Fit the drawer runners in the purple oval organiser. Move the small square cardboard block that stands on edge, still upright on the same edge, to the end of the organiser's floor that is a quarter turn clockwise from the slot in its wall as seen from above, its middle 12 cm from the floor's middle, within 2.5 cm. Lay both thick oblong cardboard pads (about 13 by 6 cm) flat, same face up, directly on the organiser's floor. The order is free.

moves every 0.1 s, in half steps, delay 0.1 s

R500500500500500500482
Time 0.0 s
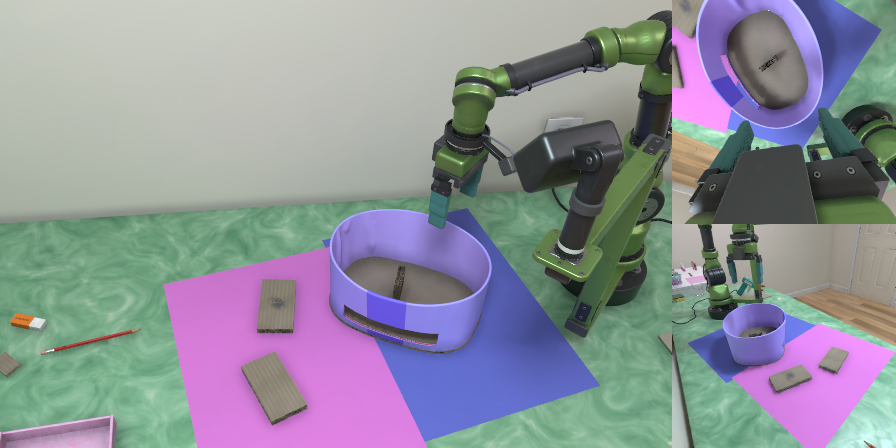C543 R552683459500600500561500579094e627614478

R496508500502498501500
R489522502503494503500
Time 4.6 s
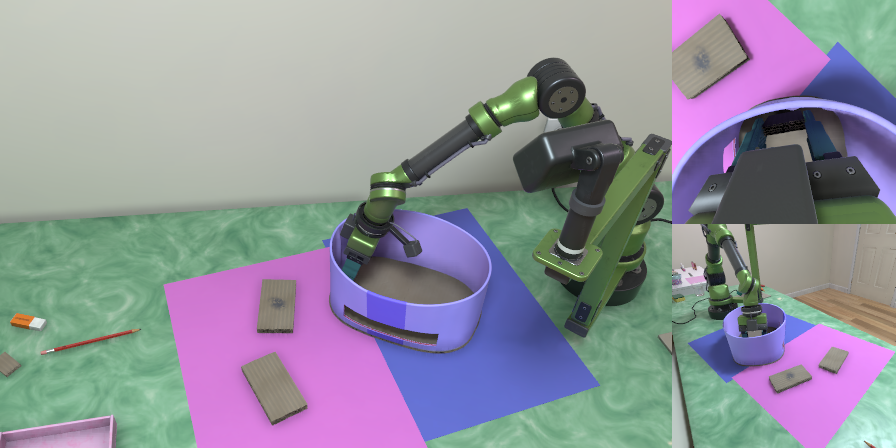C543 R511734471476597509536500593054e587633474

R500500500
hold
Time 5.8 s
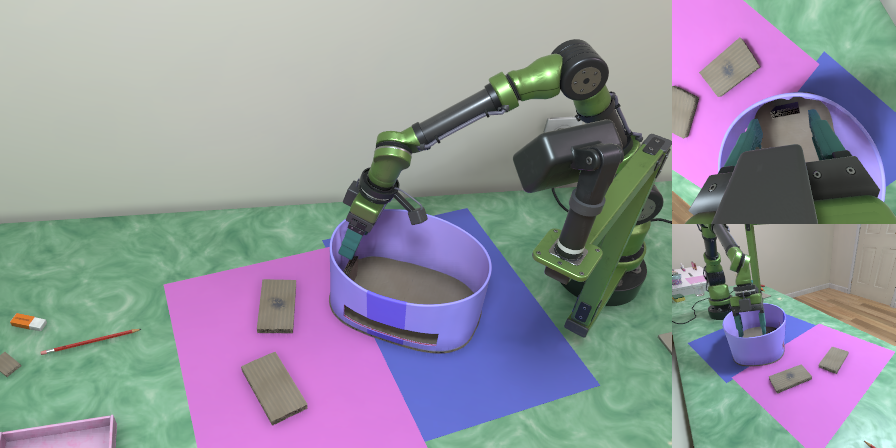C543 R511713471475597503540508591067e596626478

R460442440470516506500
R447472425471518509500
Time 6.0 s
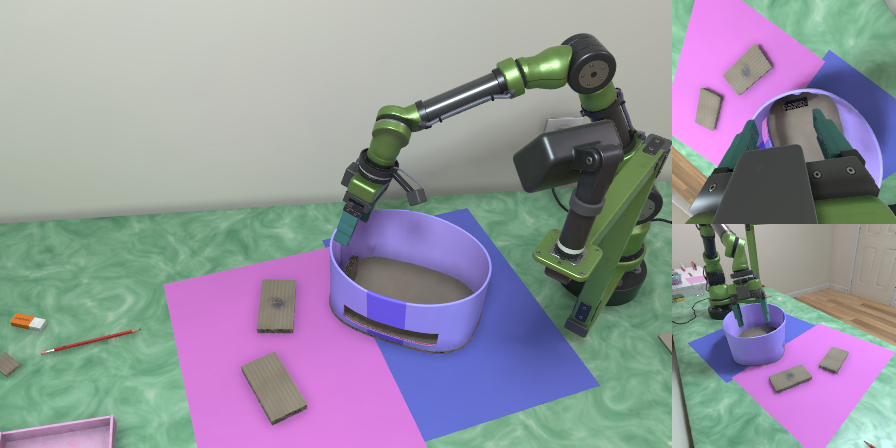C543 R509704467473596495544517588086e598625479

R440492414471518509500
R436506408471518510500
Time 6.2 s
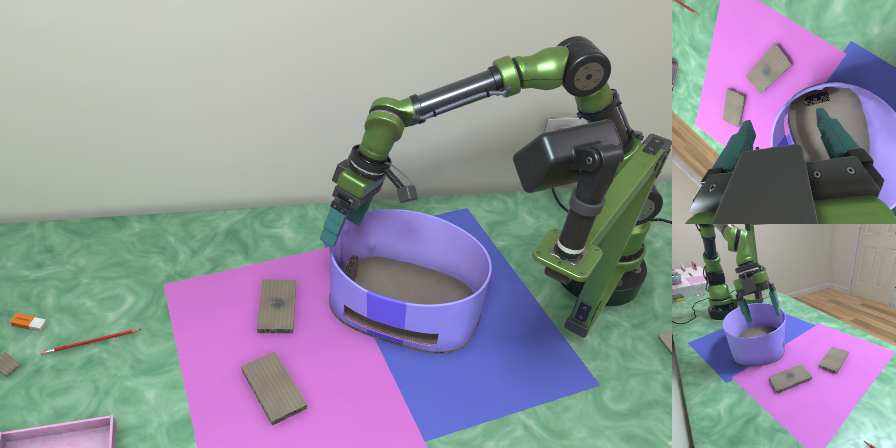C543 R503700459470594486549528582088e595626478

R434510407472518513500
R433510409474518514500
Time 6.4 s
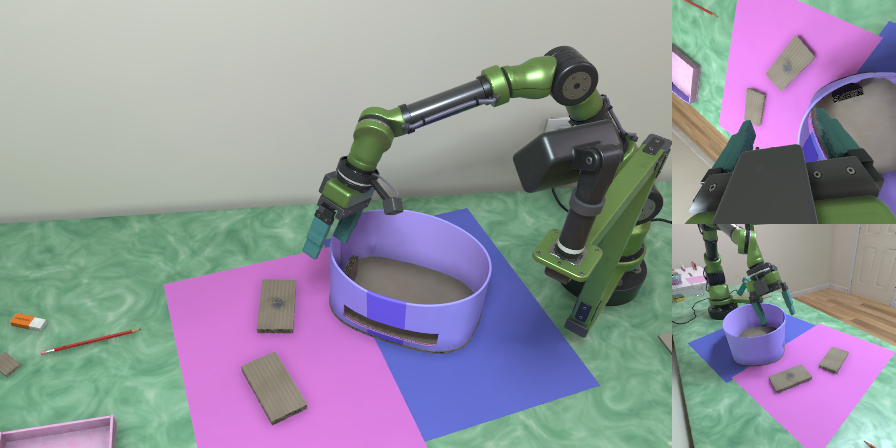C543 R496700450466591478554538575088e590630477

R433510409473518516500
R433510409475518516500
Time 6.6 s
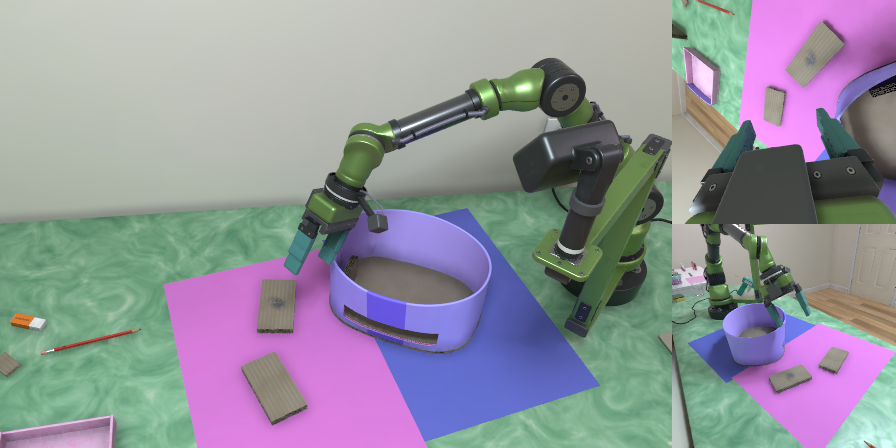C543 R489701440460587472557548567088e586634474

R435512412475520516500
R435522416477520517500
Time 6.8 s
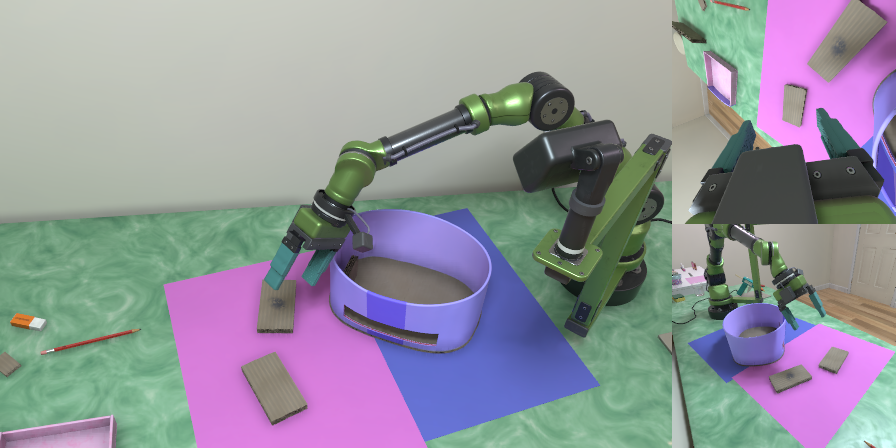C543 R482702430453582466558557558088e582638471

R438534420481518516500
R442550425484514515500
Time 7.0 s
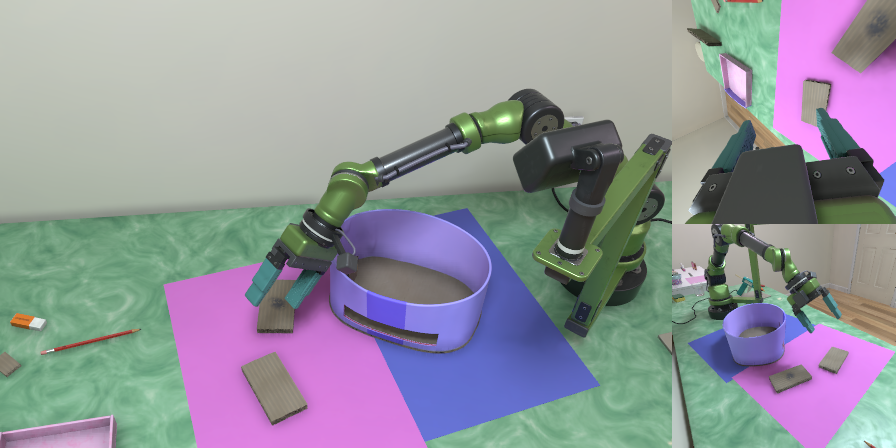C543 R475704421446576463559565548088e578644466

R448562432486512514500
R452572440490510511500
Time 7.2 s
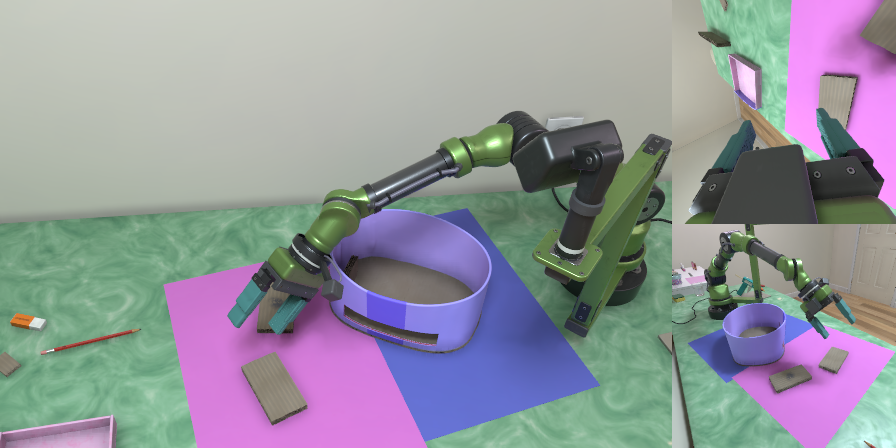C543 R469709412440571462558571541088e574651461

R459572444492508510500
R468558458495506507500
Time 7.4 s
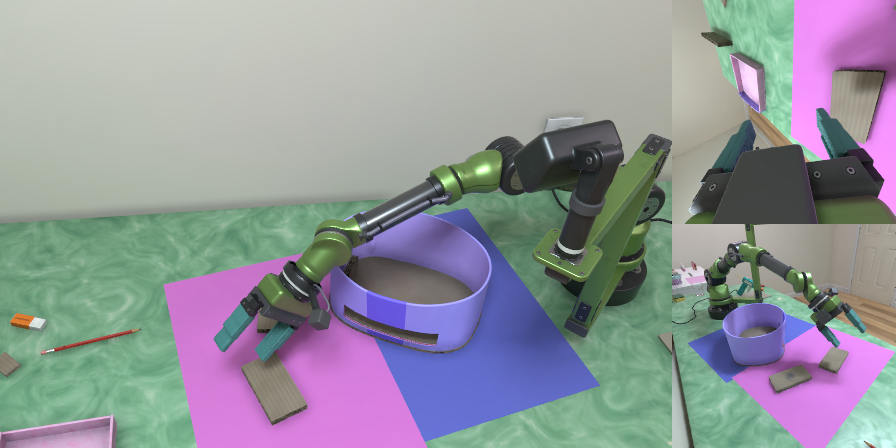C543 R464717406436567461556575536088e571661456

R478538473496504505500
R488520485
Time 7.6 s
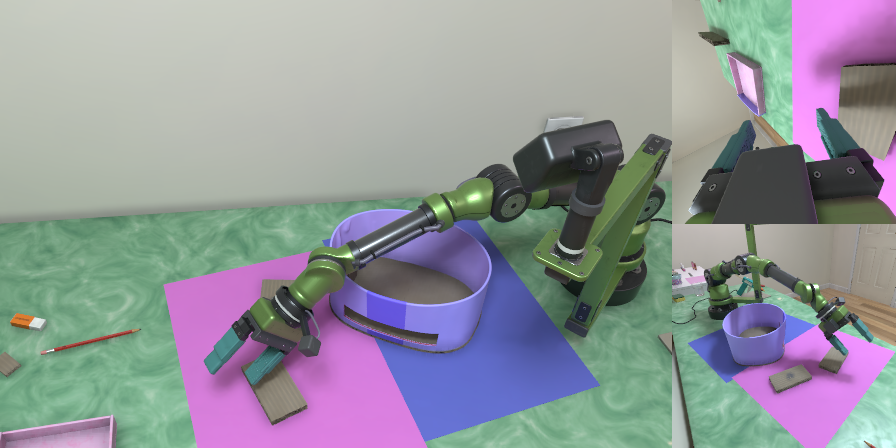C543 R460723401434564461555577533088e569671452

hold
hold
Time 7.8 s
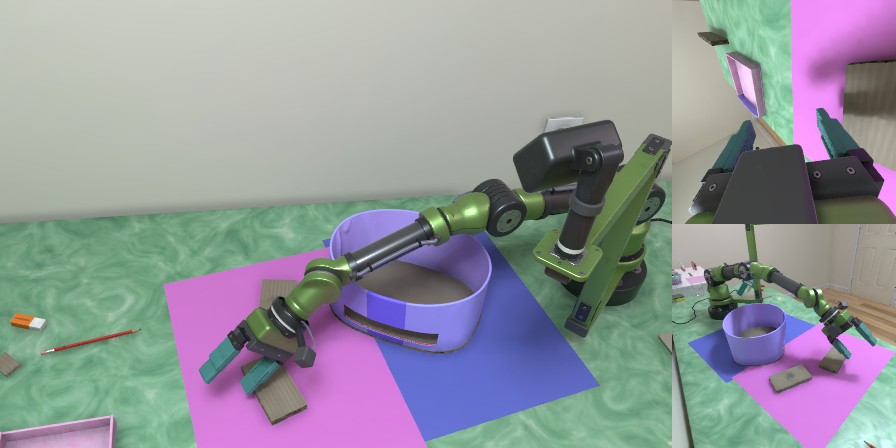C543 R459726399433563461555577531088e568676451

hold
R500516500
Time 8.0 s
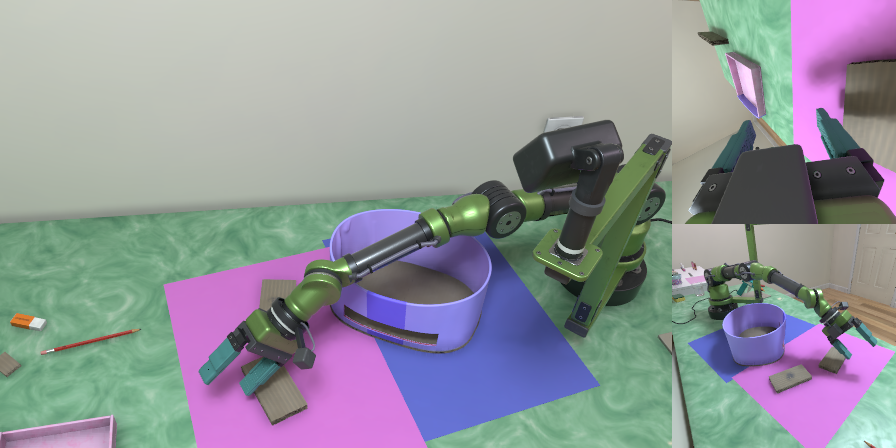C543 R459726399433563461555578531088e568676451

R502532501
R503536503501500498500
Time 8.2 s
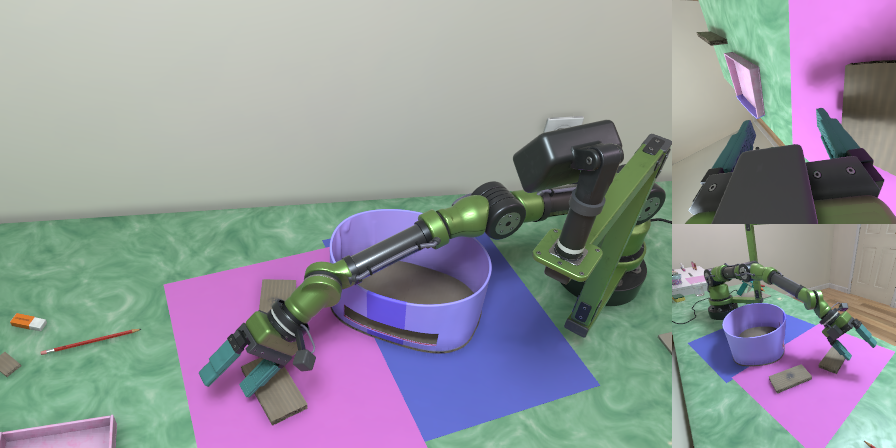C543 R459728399433563461555578531088e568676451

R507528505501500496500
R517520511506500489500
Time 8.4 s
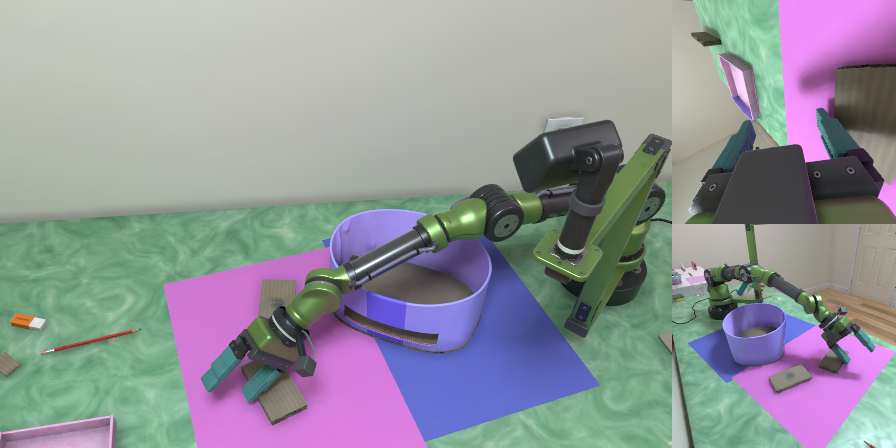C543 R459732399433564461555577532088e568678451

R528512517511500483500
R537512520515500476500
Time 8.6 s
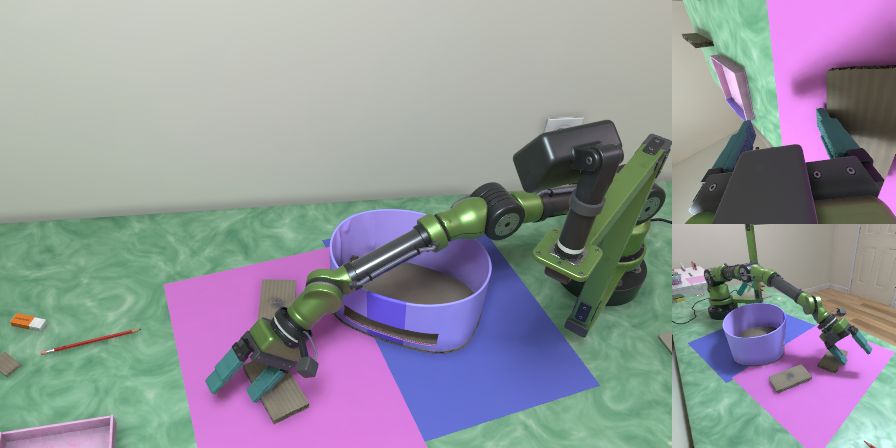C543 R461733401436568463559573534088e568677451

R546514526517500472500e503480503
R550514527517500470500e501484509
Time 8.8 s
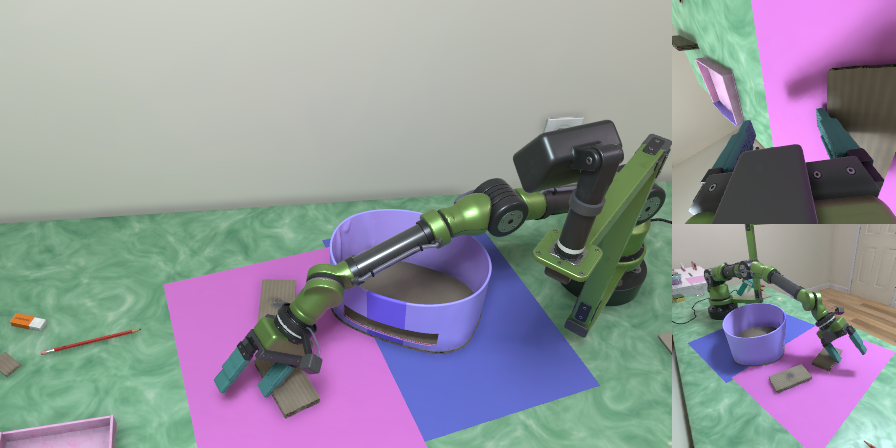C543 R466735403443576468566565538088e568675451

R549512529517500470500e500492506
R549514529517500470500e499498504
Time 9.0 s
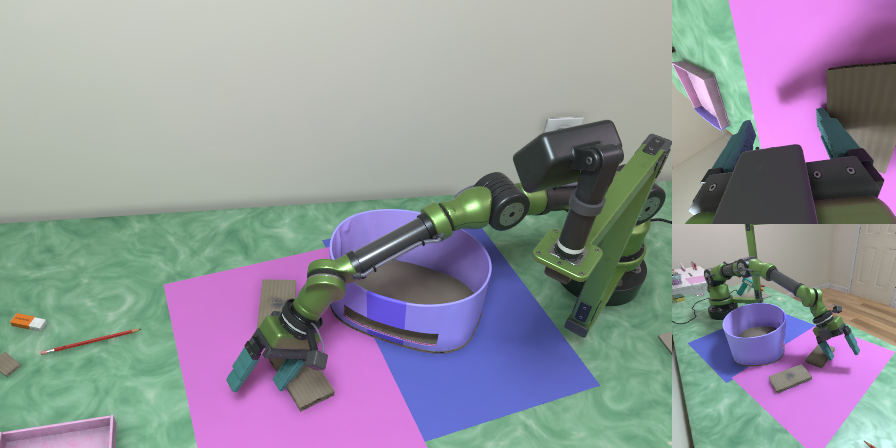C543 R471736406452584473572555542088e569672452

R545512527515500471500e499504504
R535510521512500479500e497506501
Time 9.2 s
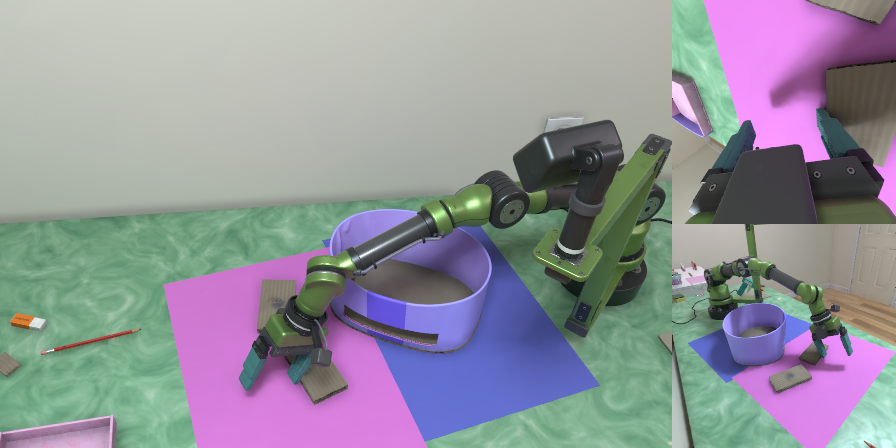C543 R477738409462590478578544545088e569672452

R523504513507500486500e497506501
R515488506505500491500
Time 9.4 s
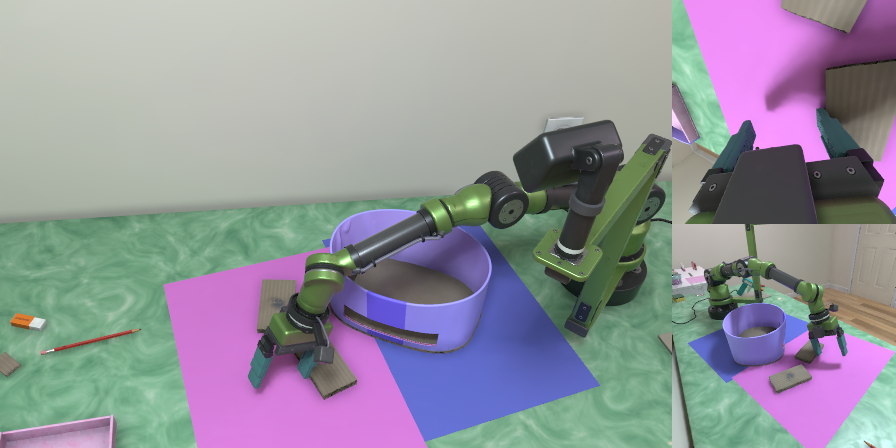C543 R480738411468593482581537546088e568672452

R509468505502500494500
R518464509504500489500
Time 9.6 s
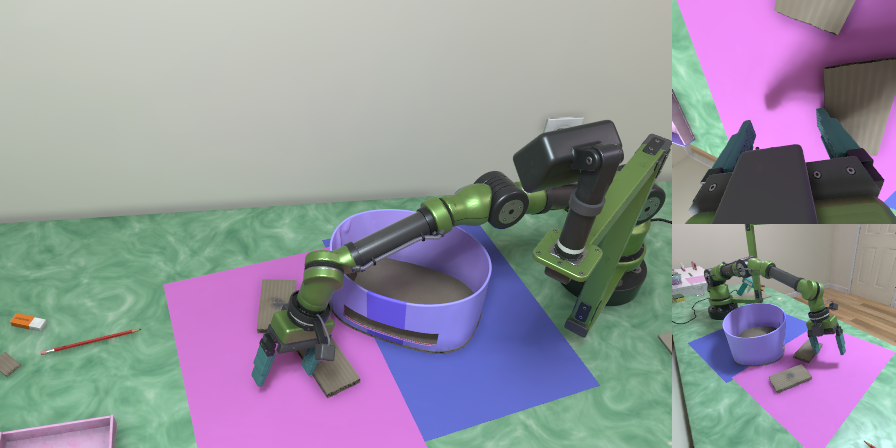C543 R481736412471594483582534547088e568672452

R532470518507500481500
R549484524509498476500
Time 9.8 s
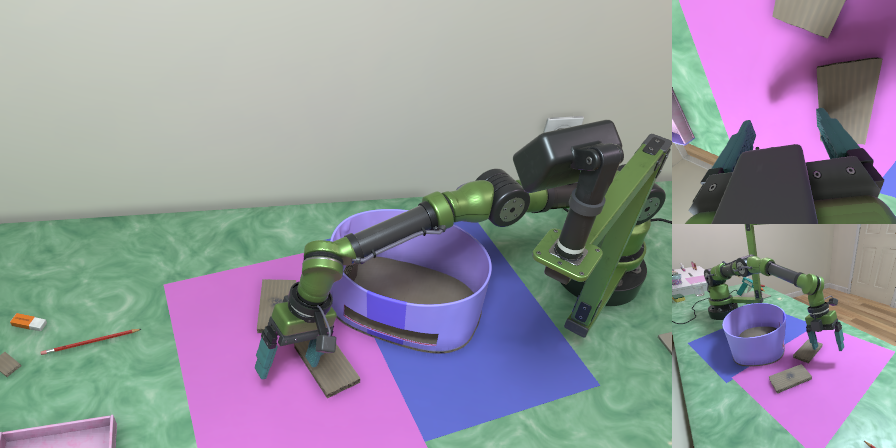C543 R483733413476596485583529547088e569671452

R556496533510498472500
R558510534509500471500
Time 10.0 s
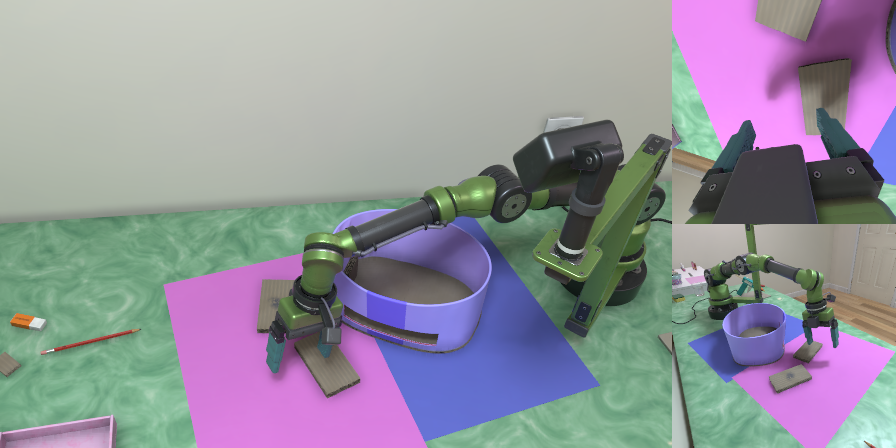C543 R489731416485598488585519549088e569669453

R553514530507500475500
R538516523507498481500e498496512
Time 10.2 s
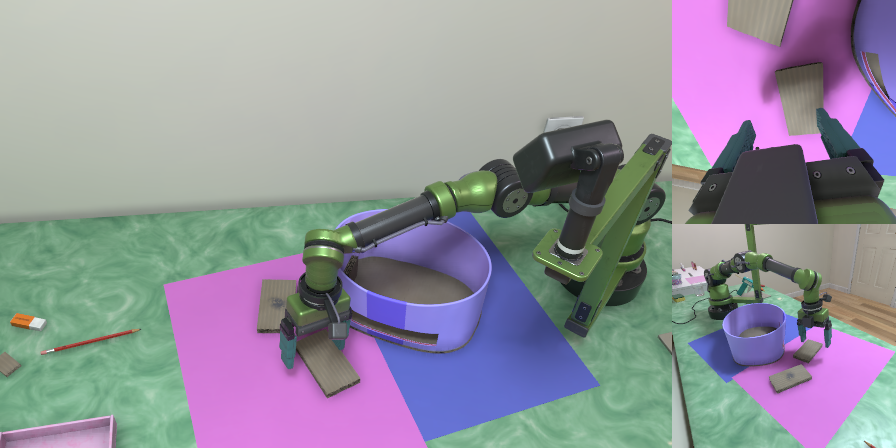C543 R495732420495599491587509549088e569667454

R525512513505498487500e494504511
R512508507
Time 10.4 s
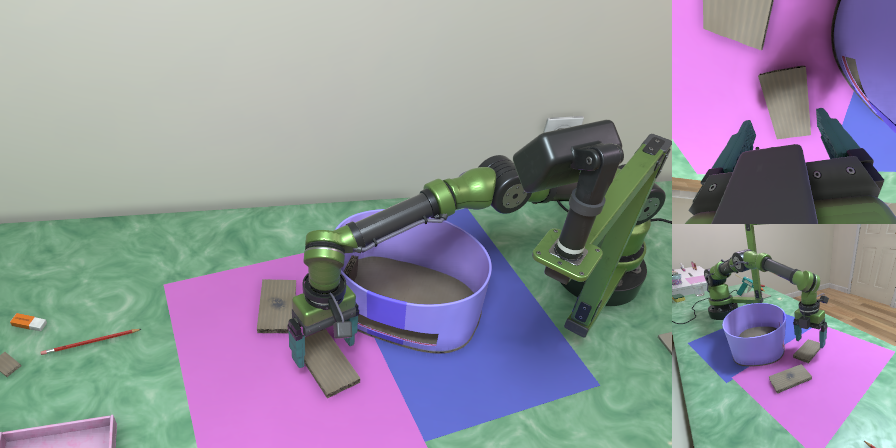C543 R499734422502600493587502550088e569666455

hold
hold
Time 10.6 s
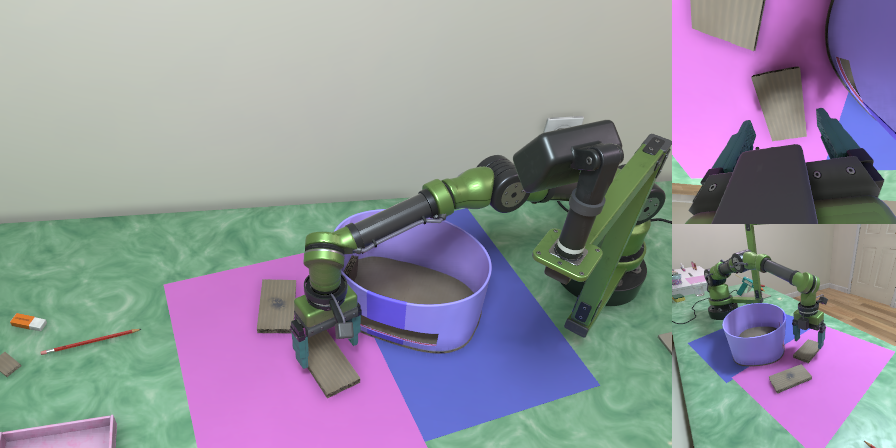C543 R500735422503600494586500550088e569666456

R500500500
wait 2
R500520500
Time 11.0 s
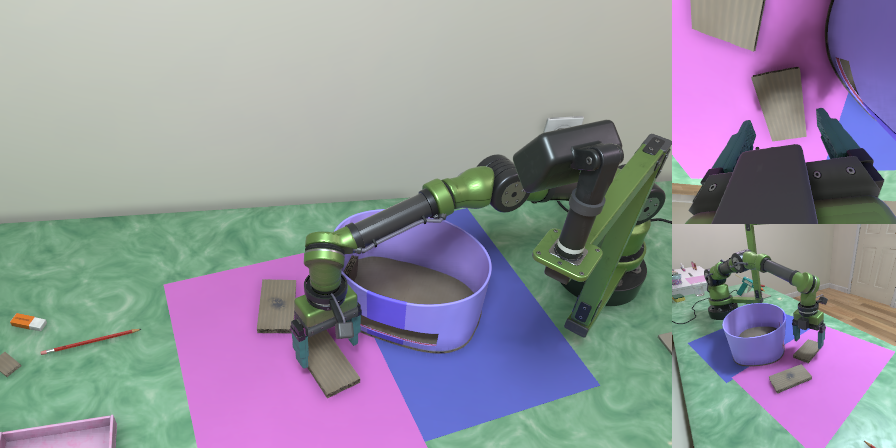C543 R500735422503600494586500550088e569666456

R497538501
R497544501
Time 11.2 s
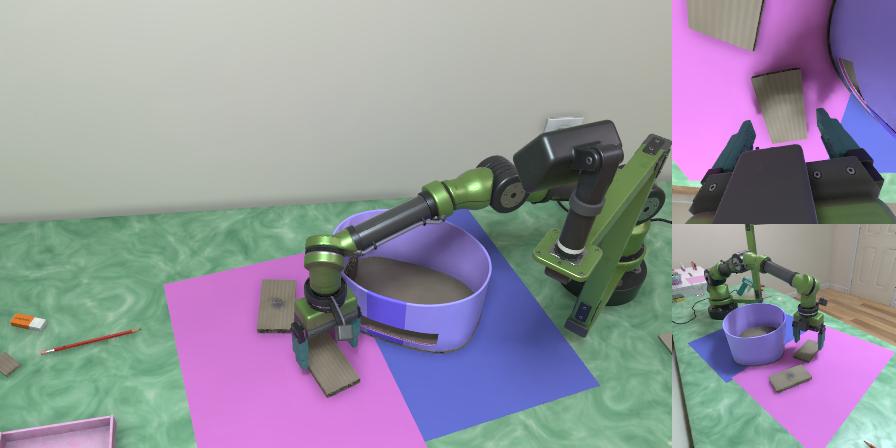C543 R500737422503600494586500550088e569666456

R498536499
R500522500
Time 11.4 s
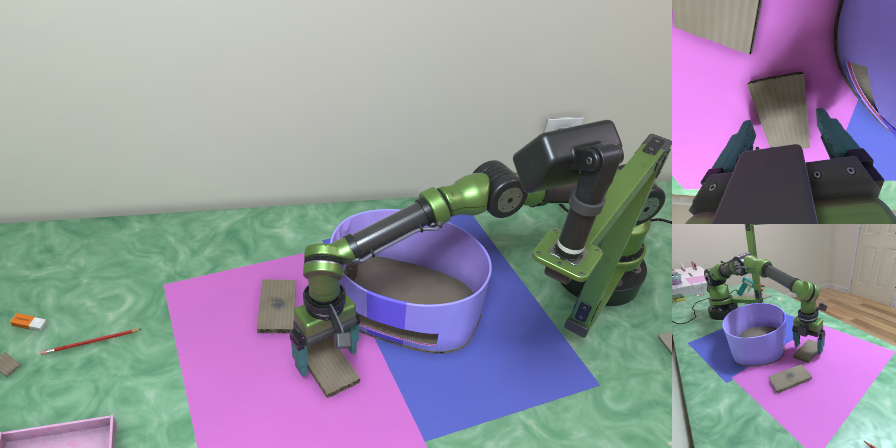C543 R499742422503600494587500550088e568669456

hold
hold
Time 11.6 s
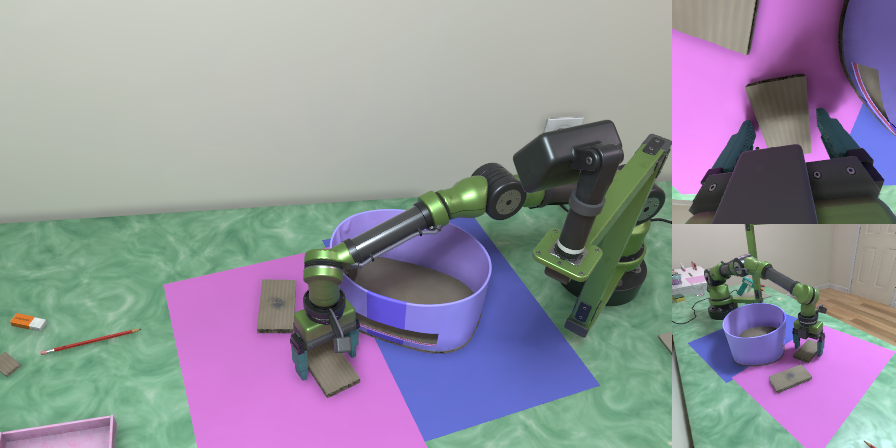C543 R499744423503600494586500550088e568670455

R500500500500500500475
R500500500
hold
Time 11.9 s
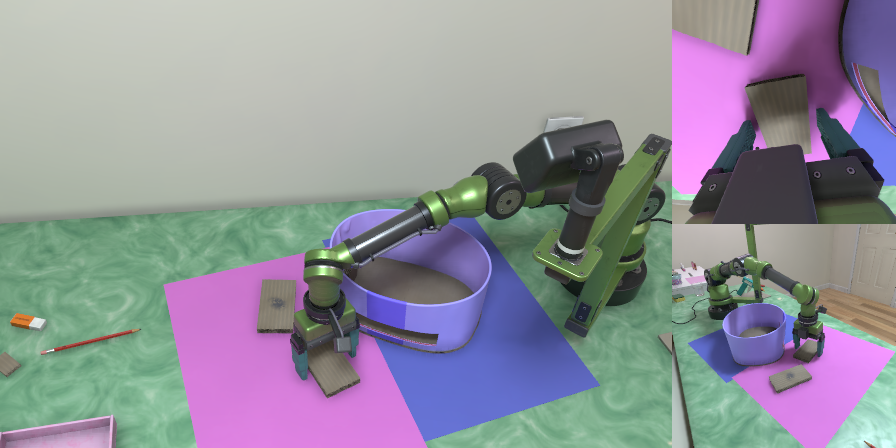C543 R499744423503600494587500550088e568670456

hold
hold
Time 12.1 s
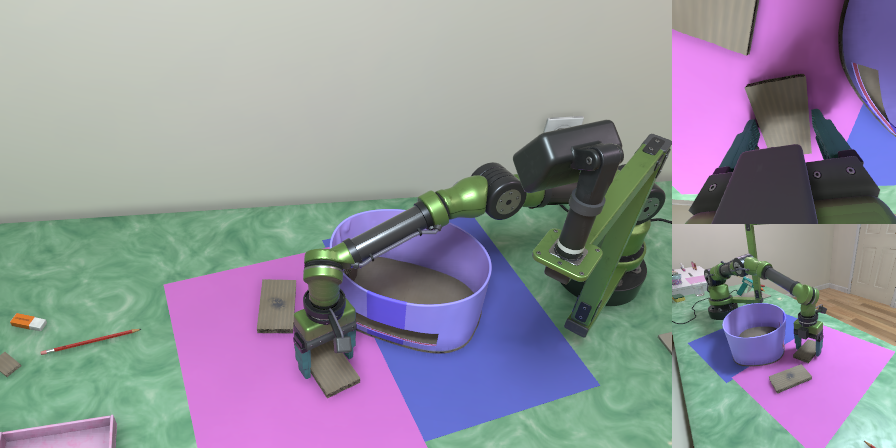C543 R499744423503600494587500550069e568670456

hold
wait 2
R500474500500502500500
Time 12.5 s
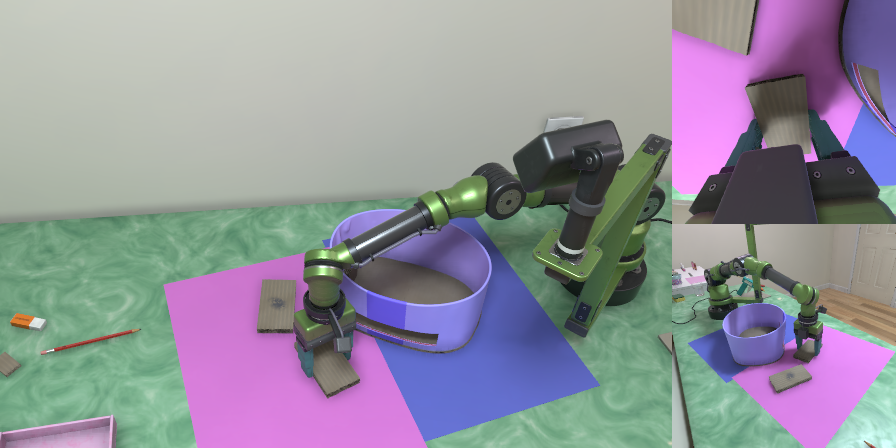C543 R499744423503600494587500550066e568670456

R500446500500504500500
R500420500500510500500
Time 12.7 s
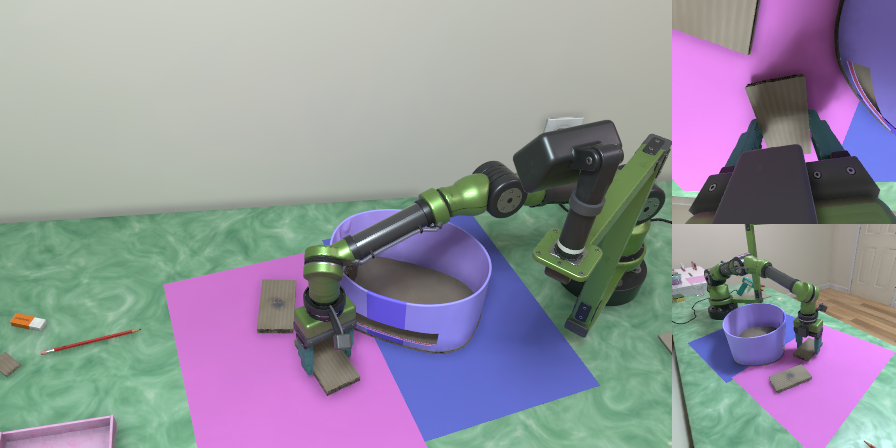C543 R499740423503600494587500549066e568669456

R500404500500518500500
R501394503500522500500
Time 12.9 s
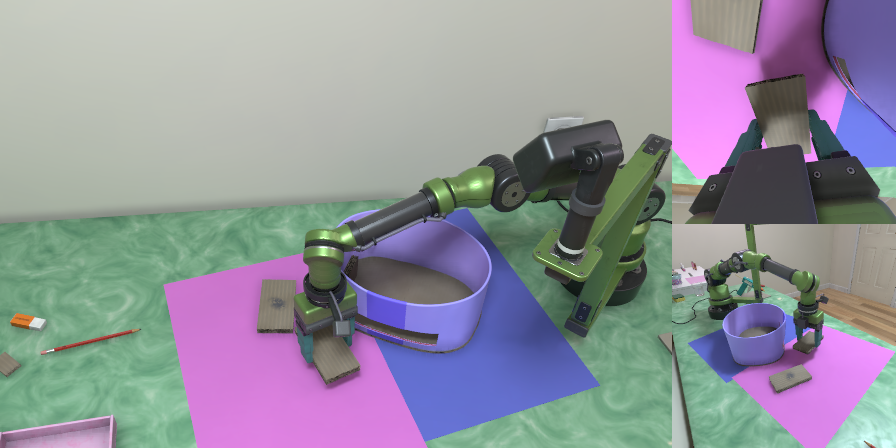C543 R499731423503600493589500545066e569666456

R507394509501524498500
R516400521501528498500
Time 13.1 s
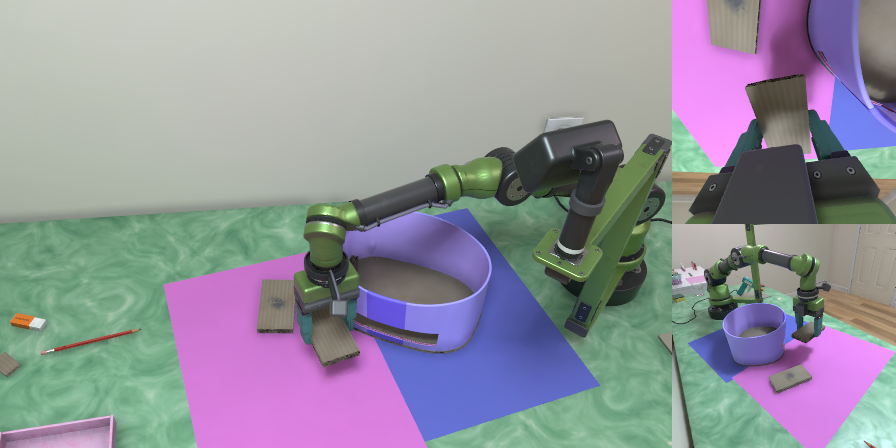C543 R500719423502600493593500537066e570662455

R525410537500534500500
R537430556500536500500
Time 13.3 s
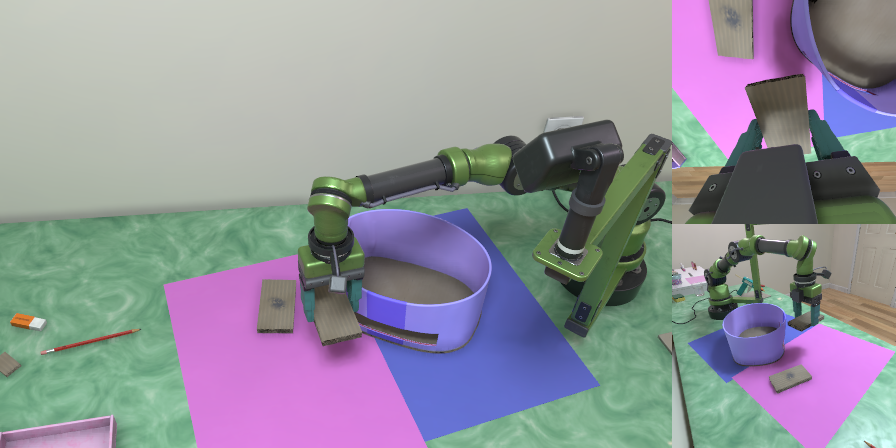C543 R502708426502600493596500526066e572657456

R547454569500536500500
R556478580500536500500
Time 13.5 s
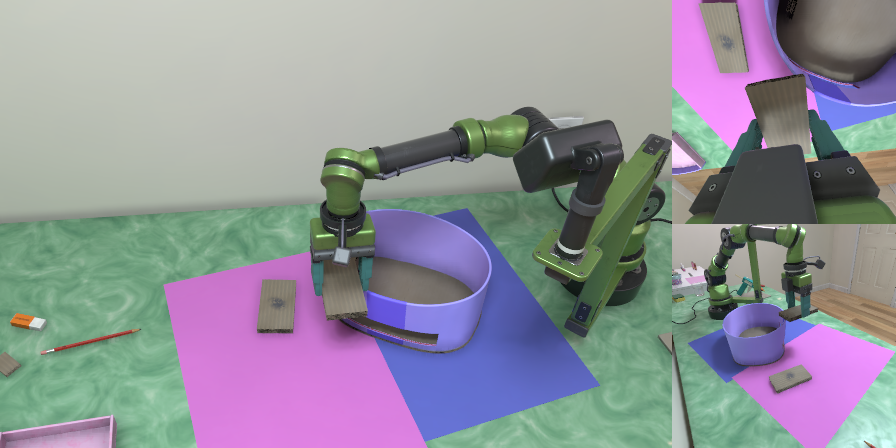C543 R506701433500600493599500513066e578646460

R560496586501534498500
R561510589501534498500
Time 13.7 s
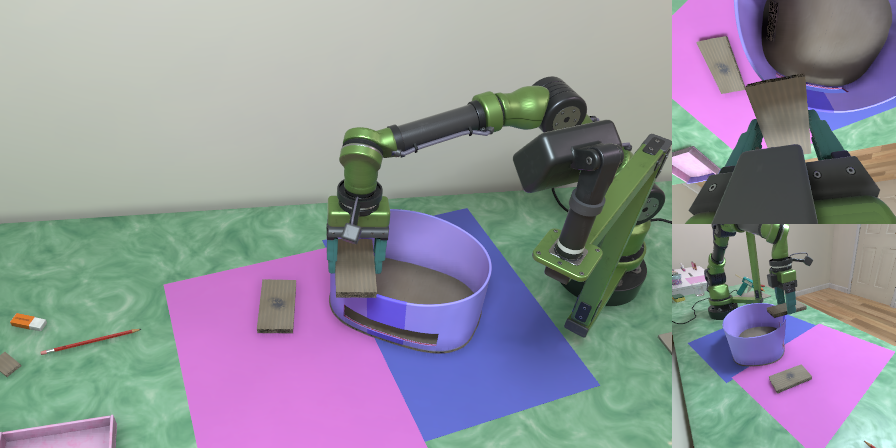C543 R512700442499600492600501499066e585636465

R560524586501534498500
R553546577501530498500
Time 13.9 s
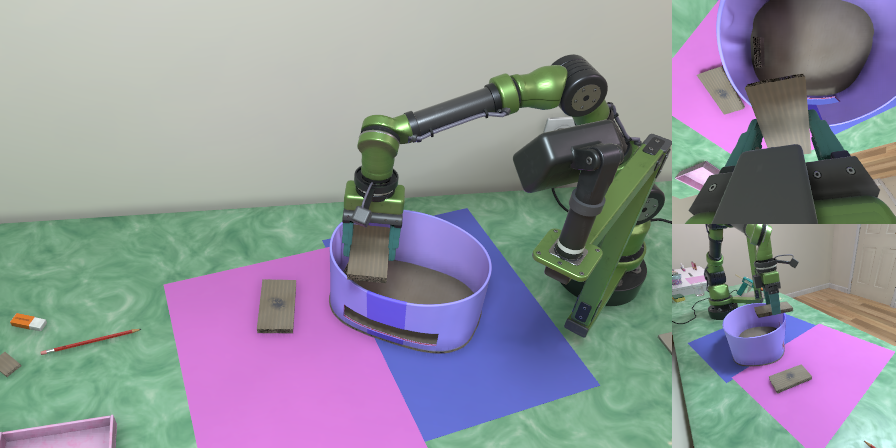C543 R519701451498600493599501486066e593629470

R545566563501526498500
R532586546501522498500
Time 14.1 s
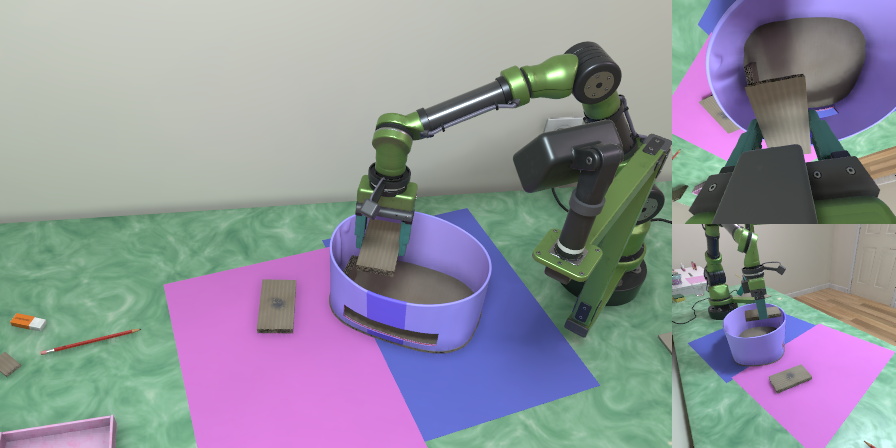C543 R524707459498600493597500475066e598625473

R519598528501516498500
R510606514500510500500
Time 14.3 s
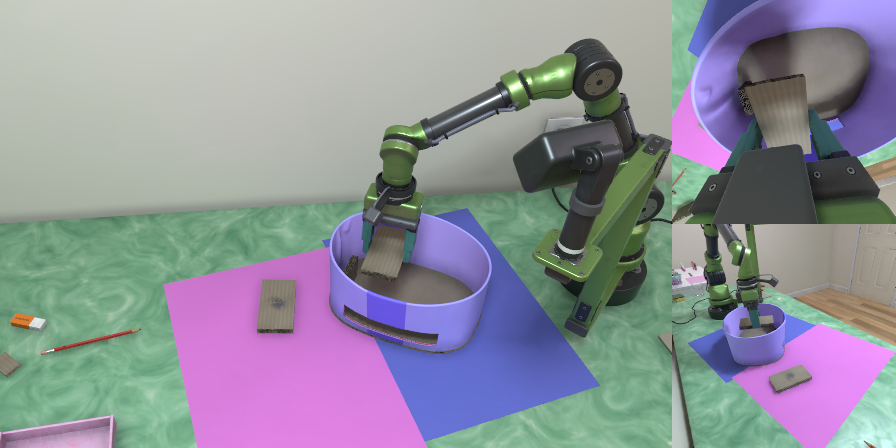C543 R527717463498600493595500468066e598624474

R503602503502506501500
R499586497
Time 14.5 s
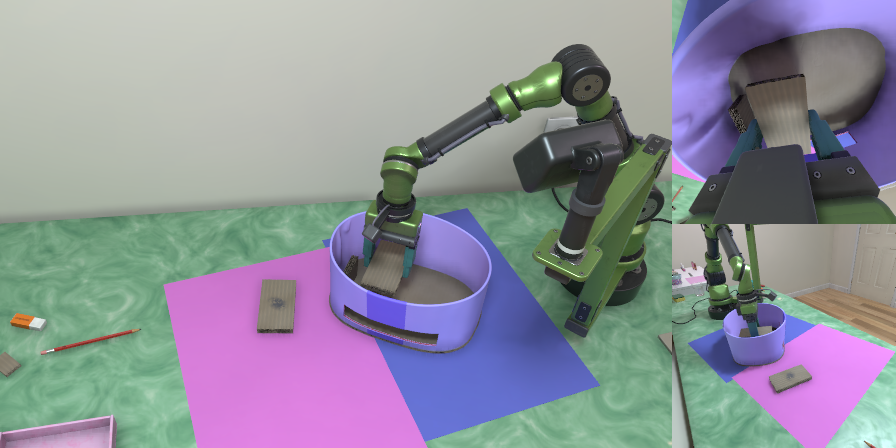C543 R528728465497600493593500464066e595627474

R497566497500500500500
R499544497
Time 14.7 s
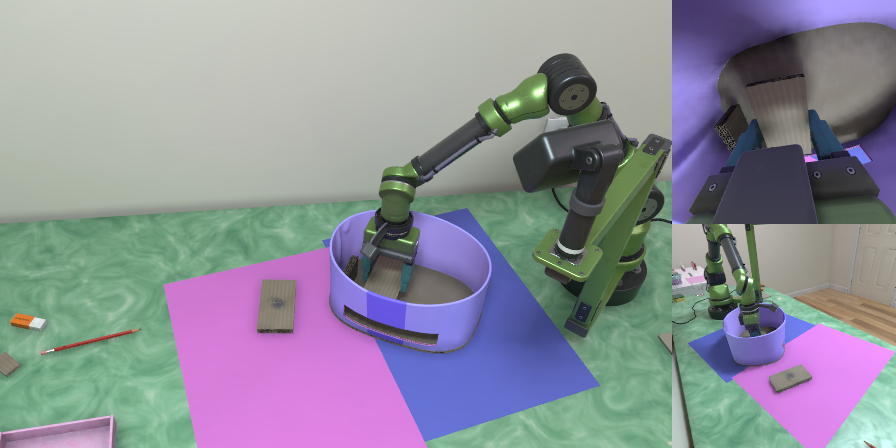C543 R528737464498600494593500464066e590630473

R501526498500500500513
R501512498
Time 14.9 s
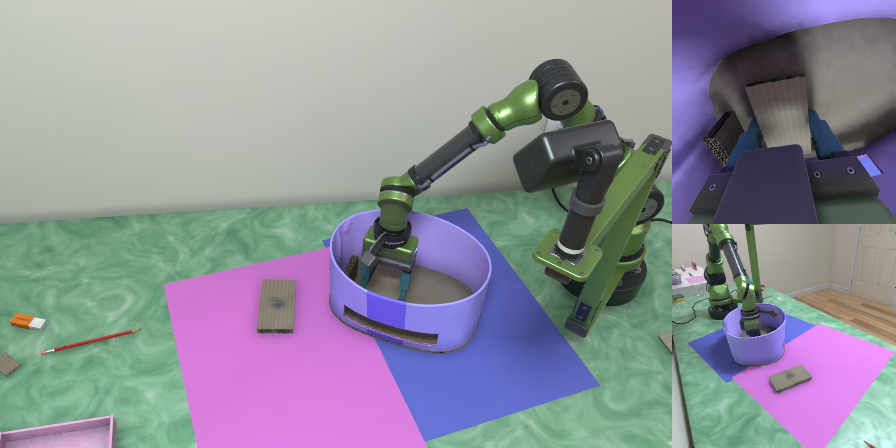C543 R528741464498600494593500464066e588632473

hold
hold
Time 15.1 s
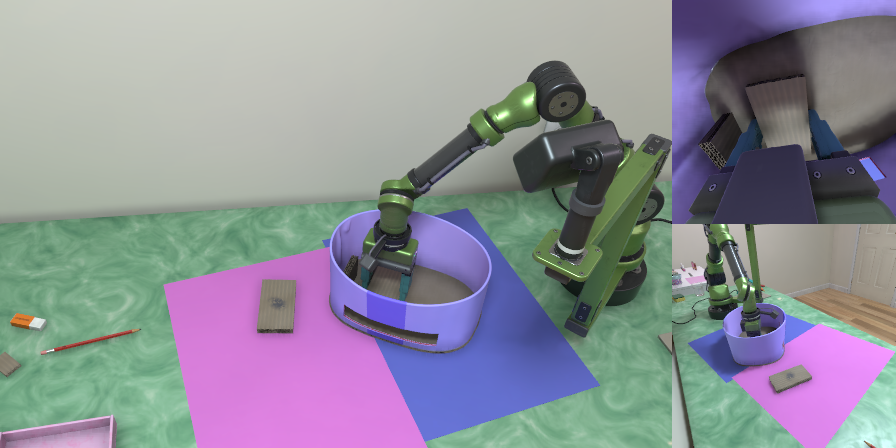C543 R528742464498600494593500464066e587633472

hold
hold
hold
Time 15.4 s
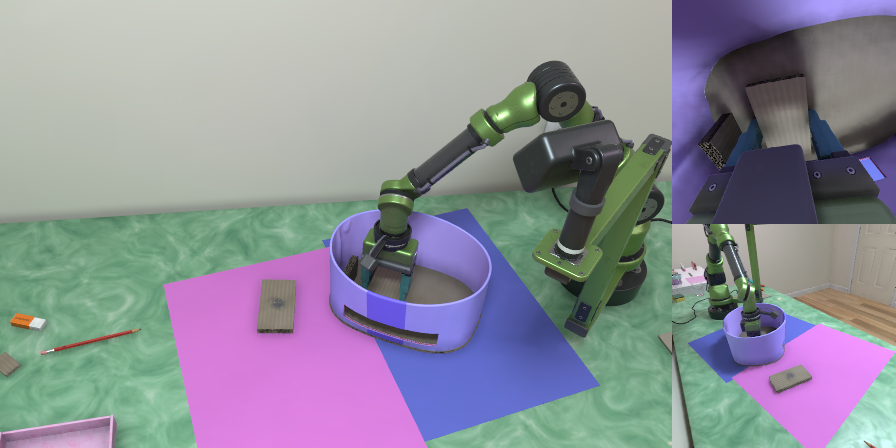C543 R528742464498600494593500464066e587633472

hold
hold
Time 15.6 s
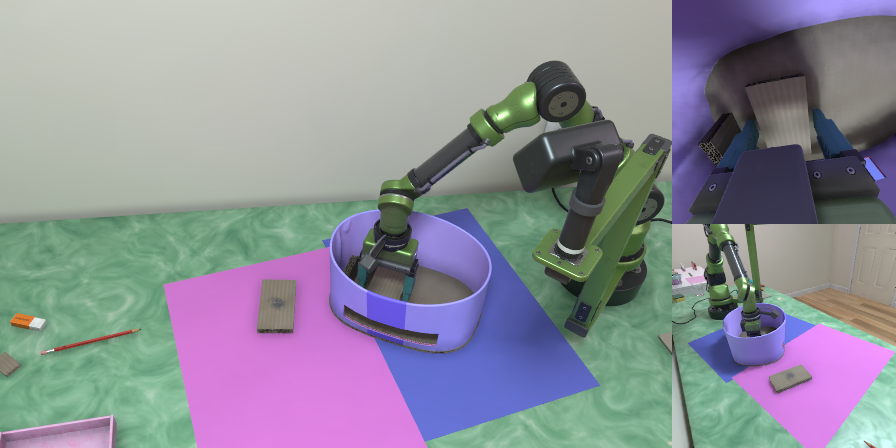C543 R528742464498600494593500464079e587633472

hold
R500476500
R497450501501500503509
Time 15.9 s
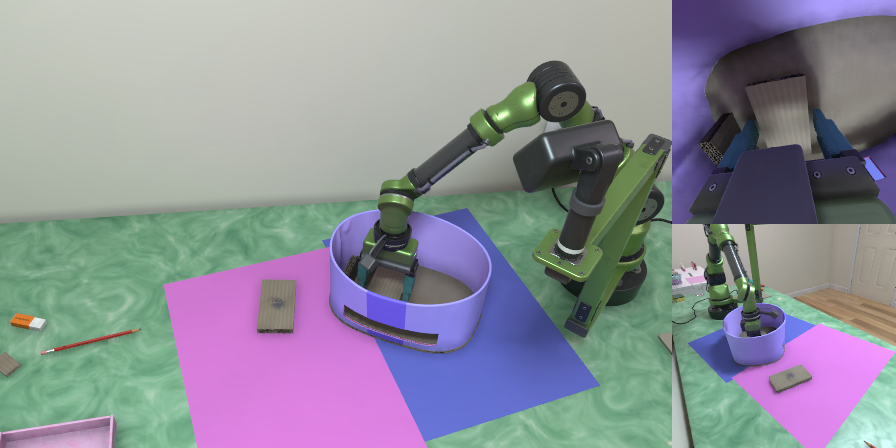C543 R528742464498600494593500464079e587633472

R487426500504496508500
R480410501505494510500
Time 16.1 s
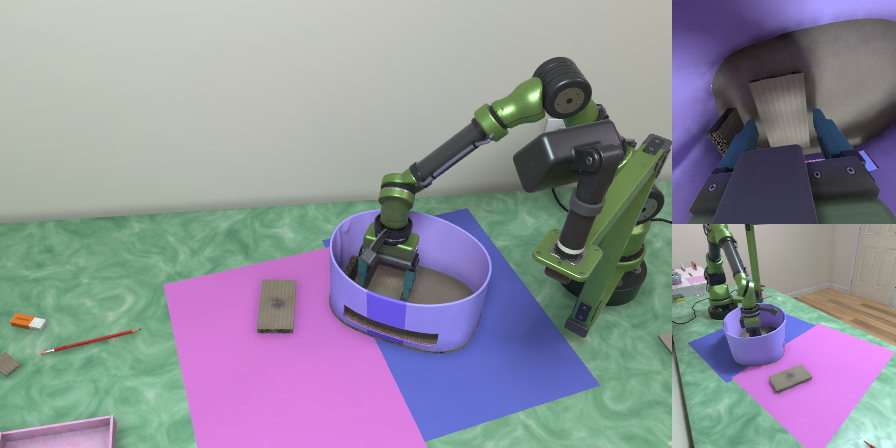C543 R527737464497600494593501464079e590631472

R474402501507492515500
R468402501508490518500
